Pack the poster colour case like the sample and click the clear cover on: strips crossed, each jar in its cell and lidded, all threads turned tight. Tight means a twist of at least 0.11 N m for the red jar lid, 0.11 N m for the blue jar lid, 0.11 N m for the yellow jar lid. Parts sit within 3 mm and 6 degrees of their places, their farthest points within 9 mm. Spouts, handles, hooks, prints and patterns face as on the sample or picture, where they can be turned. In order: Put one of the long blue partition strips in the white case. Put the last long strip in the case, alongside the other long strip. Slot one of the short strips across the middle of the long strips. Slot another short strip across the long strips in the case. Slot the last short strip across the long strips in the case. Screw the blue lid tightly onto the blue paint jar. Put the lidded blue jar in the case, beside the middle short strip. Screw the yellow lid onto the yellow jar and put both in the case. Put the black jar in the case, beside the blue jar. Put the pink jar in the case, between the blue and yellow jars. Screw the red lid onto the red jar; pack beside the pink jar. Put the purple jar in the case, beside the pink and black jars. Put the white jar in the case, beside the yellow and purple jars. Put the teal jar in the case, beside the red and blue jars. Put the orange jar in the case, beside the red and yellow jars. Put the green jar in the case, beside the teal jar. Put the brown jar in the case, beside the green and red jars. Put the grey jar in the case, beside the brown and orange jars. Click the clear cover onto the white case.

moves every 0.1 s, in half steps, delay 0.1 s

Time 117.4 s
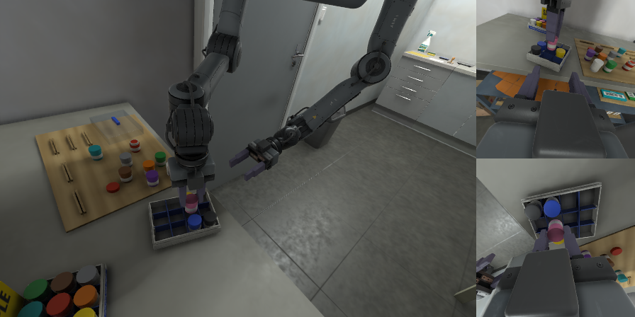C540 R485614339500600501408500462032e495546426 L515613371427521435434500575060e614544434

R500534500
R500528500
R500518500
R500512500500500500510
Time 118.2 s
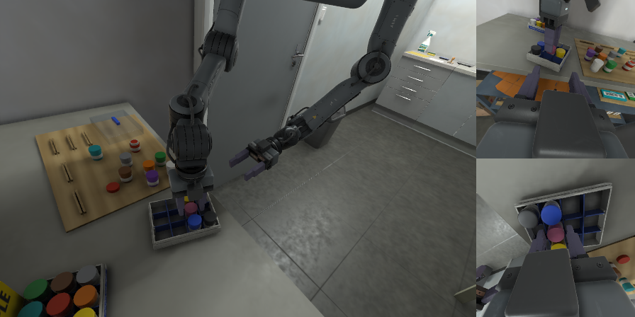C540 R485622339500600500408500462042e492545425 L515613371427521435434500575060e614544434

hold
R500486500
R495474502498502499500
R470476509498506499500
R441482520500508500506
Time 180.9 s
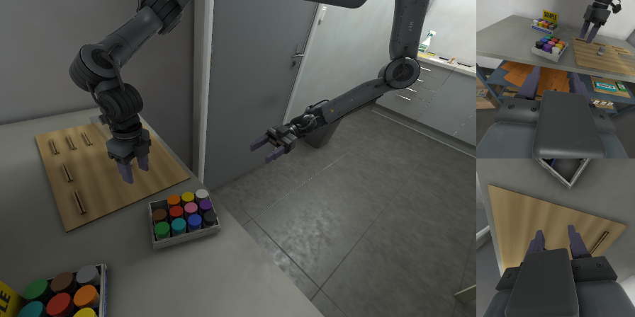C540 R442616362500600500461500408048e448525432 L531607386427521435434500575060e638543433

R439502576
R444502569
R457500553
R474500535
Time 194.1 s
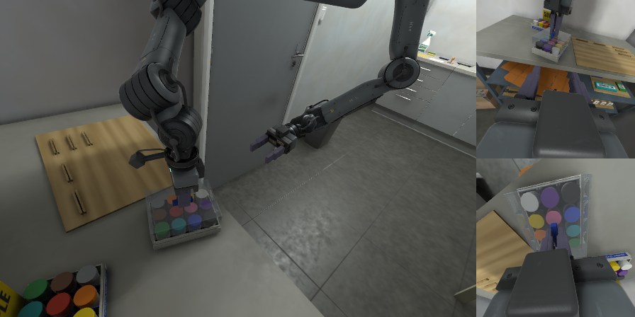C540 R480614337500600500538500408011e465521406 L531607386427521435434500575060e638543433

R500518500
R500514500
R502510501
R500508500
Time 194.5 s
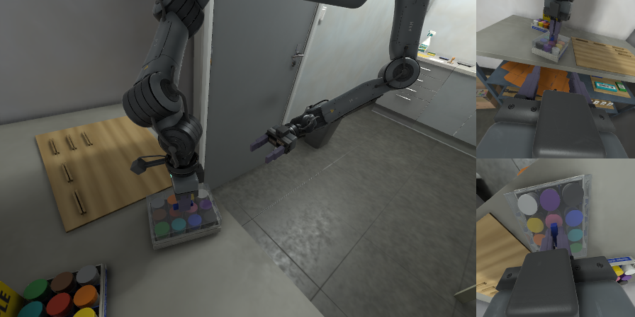C540 R480618337501600500538500408011e466522406 L531607386427521435434500575060e638543433

R498506499
hold
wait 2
R499504502
R499508502
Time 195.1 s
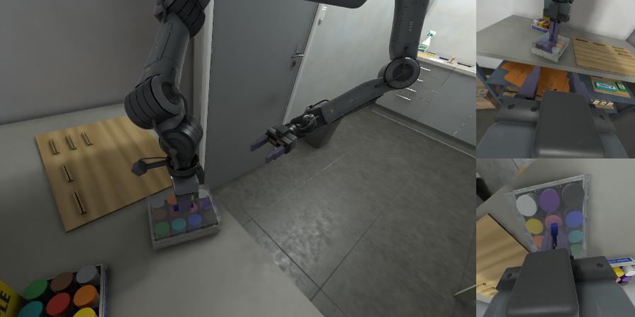C540 R480619337500600500538500408011e467522405 L531607386427521435434500575060e638543433

R500512504
R499516506
R499520506
R501524509
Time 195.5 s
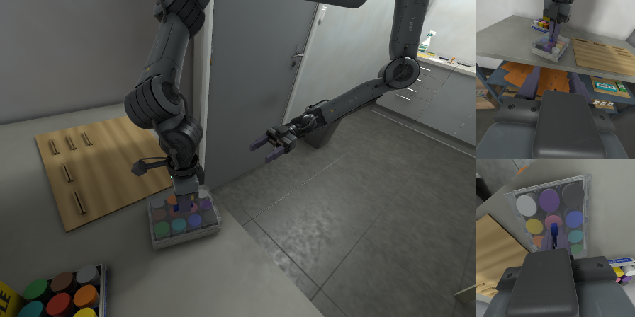C540 R480619337500600500538500408011e467522406 L531607386427521435434500575060e638543433

R500528511
R502532512
hold
hold
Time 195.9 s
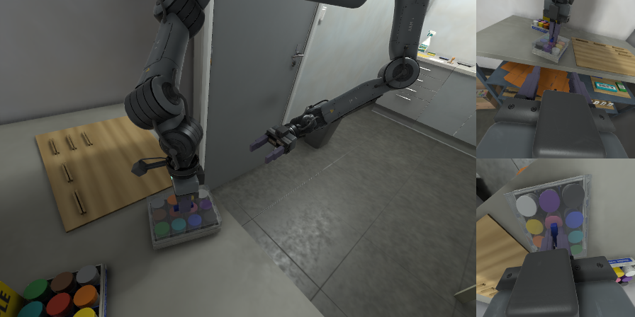C540 R481619337500600500538500408011e467523406 L531607386427521435434500575060e638543433

R499520508
R498512506
R499504502
R498498499
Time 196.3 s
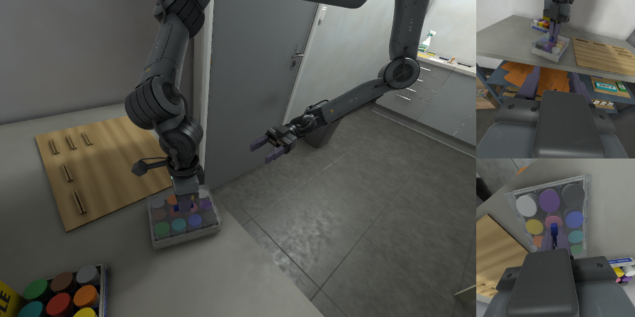C540 R481619337500600500538500408011e467523406 L531607386427521435434500575060e638544433

R498496499
R498494499
hold
hold
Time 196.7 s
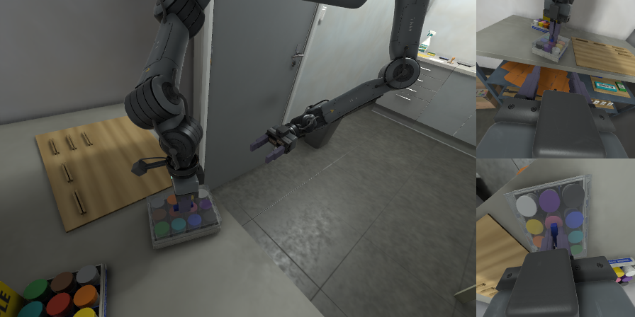C540 R480619338500600500538500408011e467523406 L531607386427521435434500575060e638544433

hold
hold
R499498497
hold
R501500498500500500521
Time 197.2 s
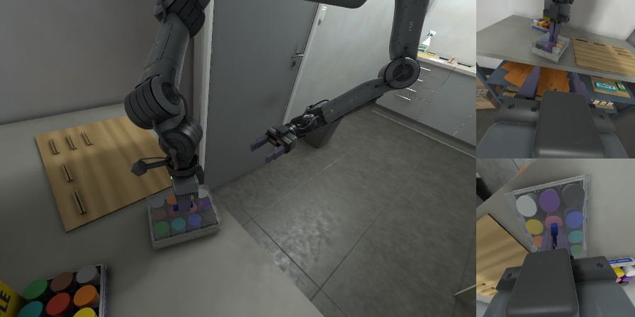C540 R480619338500600500538500408011e467522406 L531607386427521435434500575060e638543433

hold
hold
hold
hold
hold
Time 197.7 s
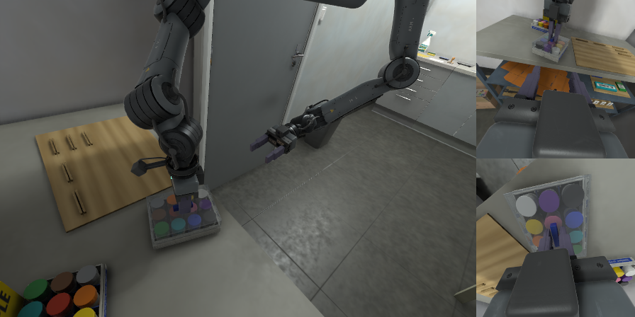C540 R480619337500600500538500408025e467522405 L531607386427521435434500575060e638543433

R499502502
hold
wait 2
R500496500 L500496500
R500486500e502486501 L500486500e498486499
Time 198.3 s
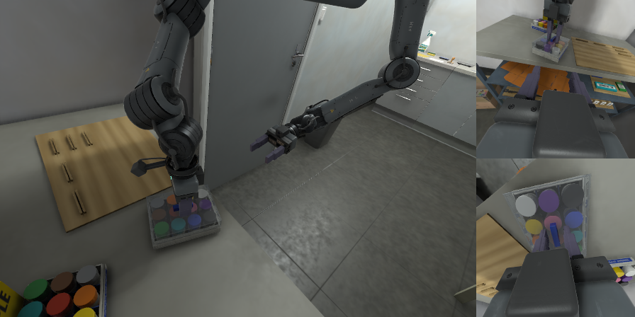C540 R480619337500600500538500408032e467522405 L531607386427521435434500575060e638543433

R500472500e503470499 L500472500e497470501
R500458500e500460500 L500458500e500458500
R500448500e497456501 L500448500e506456496
R499452502e497456501 L501450498e503456497
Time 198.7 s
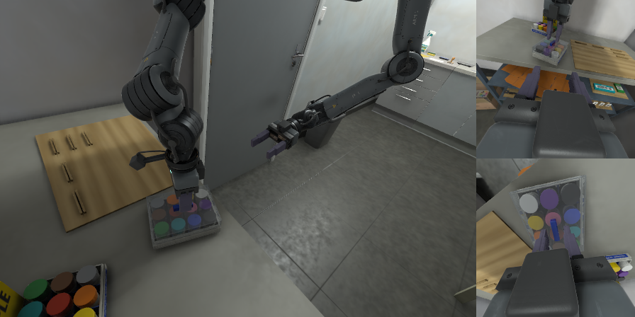C540 R480613337500600500538500408032e467517405 L531600386427521435434500575060e638538433

R500456500e500456500 L501456498e500458500
R500458500e501458498 L499458502e498458499
R500458500e501458498 L499458502e500460500
R500460500e501460498 L498460499e497460501
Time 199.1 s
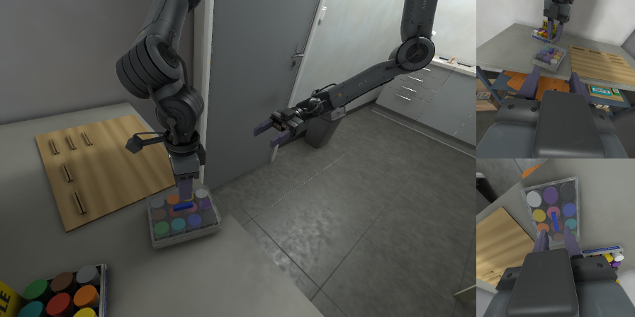C540 R480602337500600500538500408032e467507406 L531590386427521435434500575060e639528433

R500460500e501460498 L500460500e498460499
R500462500e503460499 L500462500e497460501
R500470500e505460498 L500470500e493462506
R500486500e505476498 L500484500e491476505
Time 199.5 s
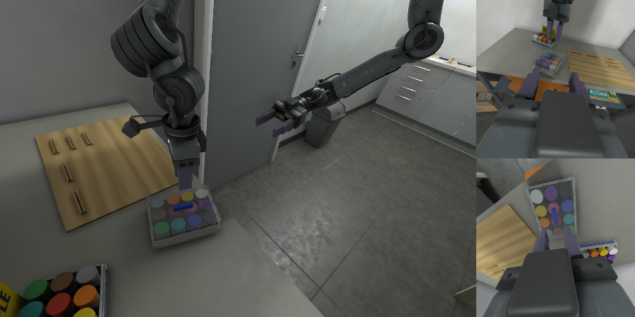C540 R480593337500600500538500408032e467498406 L531581386427521435434500575060e639519433

hold
hold
R500498500
hold
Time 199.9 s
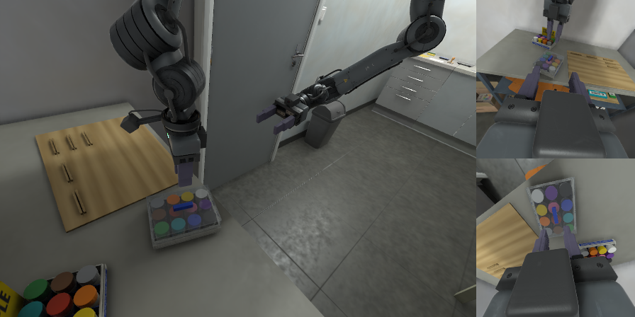C540 R480592337500600500538500408032e467495405 L531579386427521435434500575060e638516433

L500500500
hold
hold
hold
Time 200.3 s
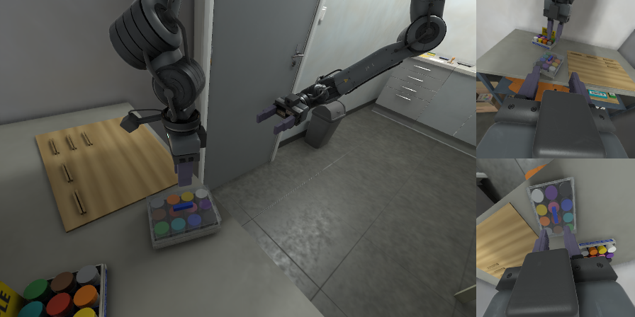C540 R480592337500600500538500408032e467495405 L531579386427521435434500575060e638516433

hold
hold
hold
hold
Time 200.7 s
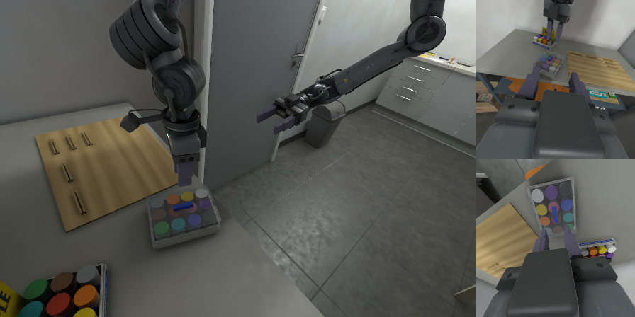C540 R480591337500600500538500408032e467495405 L531579386427521435434500575060e638516433

done
